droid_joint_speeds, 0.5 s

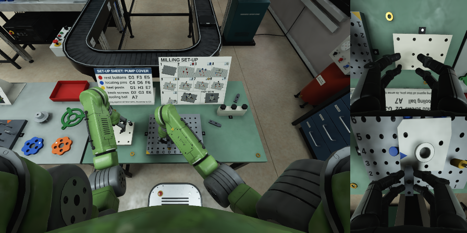R joints -37 -22 62 61 135 127 -99, 382 33 77, 0 0 -100, 2 -100 0, 16, tips 18 -15 146, 18 17 146, -18 17 146, -18 -16 146. L joints 17 -22 59 75 123 144 17, 430 305 120, 0 0 -100, -1 100 0, 34, tips 18 25 147, 18 -25 147, -18 -25 147, -18 25 147. Torso joints 829. Base. Head 0 60. Camera 99 1 809, 50 0 -87, 0 -100 0

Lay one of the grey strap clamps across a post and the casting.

[0.00, 0.02, -0.06, 0.00, 0.04, -0.07, 0.04, 0.99, 0.000, 0.000, 0.000, 0.000, 0.000, 0.000, 0.000, 0.000, 0.000, 0.000, 0.000, 0.000, 0.00, 0.00, 0.00, 0.00, 0.00, 0.00, 0.00, 0.73, 0.000, 0.000, 0.000, 0.000, 0.000, 0.000, 0.000, 0.000, 0.000, 0.000, 0.000, 0.000, 0.000, 0.000, 0.000, 0.000, 0.00, 0.00]
